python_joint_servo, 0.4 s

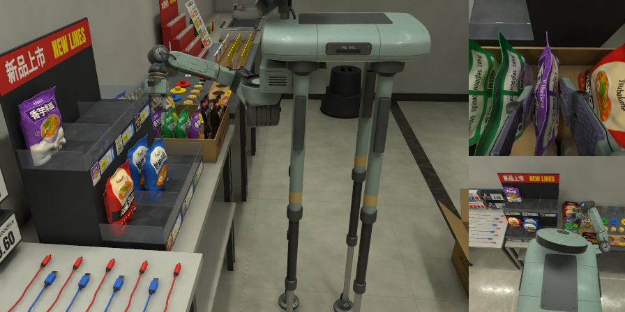R joints 79 85 -67 106 -62 98 -56, 636 -108 929, -1 50 -87, 100 1 0, 39. Torso joints 599. Base. Camera 121 1408 1568, 13 -88 -46, -99 -13 -3
arm.servo_j([1.377, 1.481, -1.171, 1.856, -1.074, 1.717, -0.983])
arm.gripper.move(0.039)
torso.move(0.599)
base.move(0.000, 0.000, 0.000)

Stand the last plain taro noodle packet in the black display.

arm.servo_j([1.344, 1.584, -1.087, 1.783, -0.972, 1.767, -0.949])
arm.gripper.move(0.036)
torso.move(0.597)
